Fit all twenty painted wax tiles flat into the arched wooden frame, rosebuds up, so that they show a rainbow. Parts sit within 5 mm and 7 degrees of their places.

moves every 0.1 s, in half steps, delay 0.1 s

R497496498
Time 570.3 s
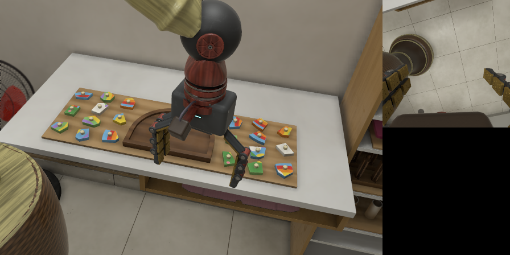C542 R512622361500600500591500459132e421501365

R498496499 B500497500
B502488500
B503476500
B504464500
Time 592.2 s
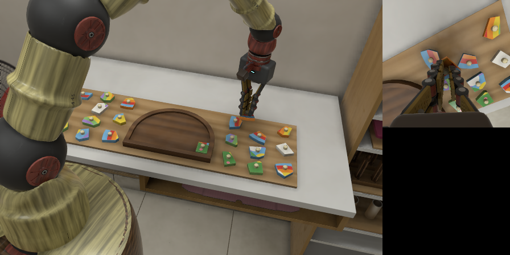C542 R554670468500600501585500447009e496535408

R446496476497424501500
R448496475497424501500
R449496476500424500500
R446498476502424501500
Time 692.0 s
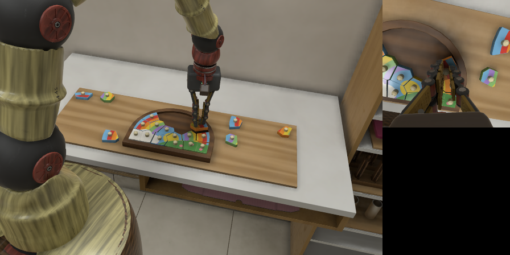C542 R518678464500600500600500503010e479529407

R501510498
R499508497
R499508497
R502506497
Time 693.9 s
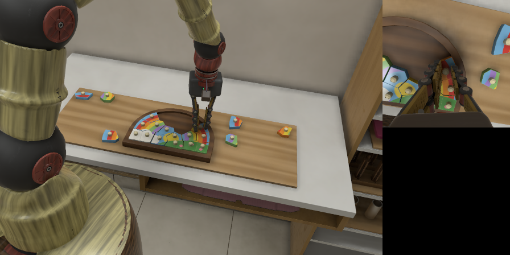C542 R519681463499600500600501503018e481531409

R526456488500516500500
R553466479500532500500
R573480477500540500500
R576492476498540499500
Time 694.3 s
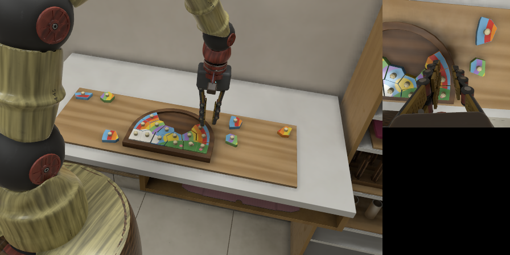C542 R527673460500600501599500488025e482527404

R573506477498538499500
R566518477500538500500
R550524484501534498500
R531524488499528497500
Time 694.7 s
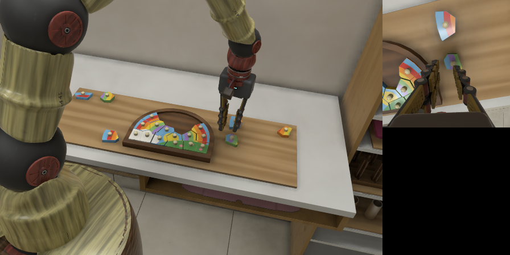C542 R542676456499600500592501460027e490531403

R510514495499516497500
hold
hold
hold
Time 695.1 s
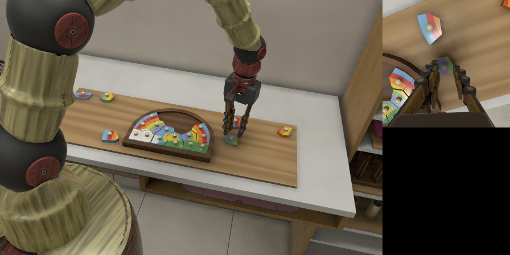C542 R545679455500600500587500452027e493534404

hold
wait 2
R496496500
hold
hold
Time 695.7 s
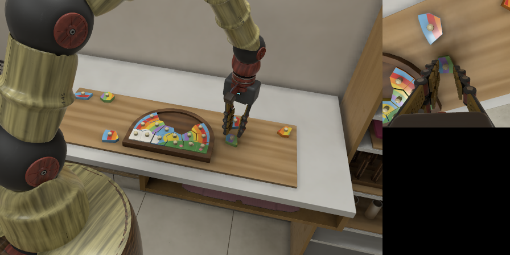C542 R545679455500600500588500452027e493534404

hold
R498516499
R498532499500500500473
R498530499
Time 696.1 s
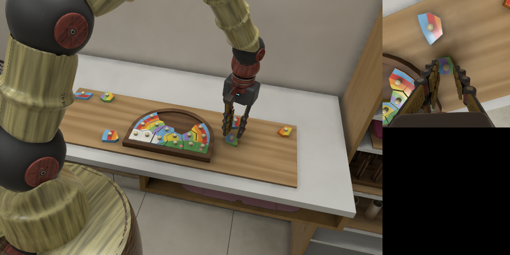C542 R544681455500600500588500452027e494534404

R500512500
R497502498
R495498497
hold
